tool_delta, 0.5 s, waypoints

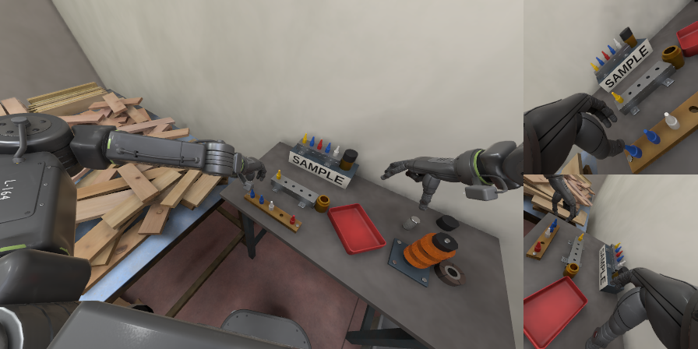R 340 331 259, 0 100 0, -38 0 93, 81, tips 13 -11 103, 20 89 104, 5 90 105, -9 33 56, -18 33 51. L -19 430 371, 5 100 7, -61 9 -79, 28, tips 13 -19 104, 20 -59 105, 5 -59 105, -8 -33 54, -18 -33 48. Base. Camera 513, 0 73 68, 100 0 0

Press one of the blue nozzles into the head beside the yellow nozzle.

R499501501500500500500t500500500r500500500l500500500 L497522546499500500501t500500500i500500500m500500500r500500500l500500502 B500500500
